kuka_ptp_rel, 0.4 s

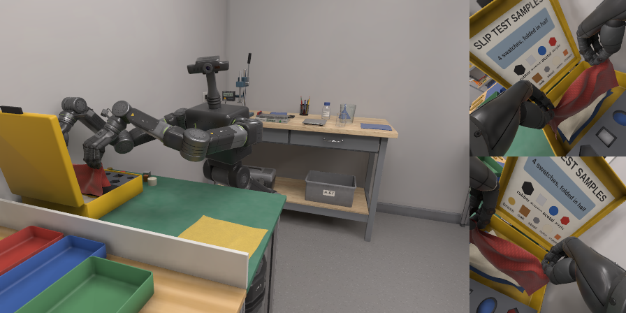R joints 79 25 -22 74 45 -93 -3, 680 -243 962, 7 3 -100, 93 35 7, 0, tips 16 47 121, 22 55 124, 4 55 124, -13 52 122, -27 54 110. L joints 99 2 -69 75 46 -89 72, 620 -87 956, 8 -14 -99, -100 -6 -7, 0, tips 15 -40 123, 21 -54 126, 4 -52 124, -12 -47 122, -28 -49 109. Torso joints 173. Base. Camera 1091 972 1307, -74 -61 -29, -64 77 2

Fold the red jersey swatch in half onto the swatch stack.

R: PTP_REL {A1 -3.47, A2 3.12, A3 2.07, A4 7.65, A5 1.84, A6 -3.17, A7 2.00}
L: PTP_REL {A1 -0.55, A2 -0.40, A3 0.08, A4 5.24, A5 -0.53, A6 -3.73, A7 3.93}
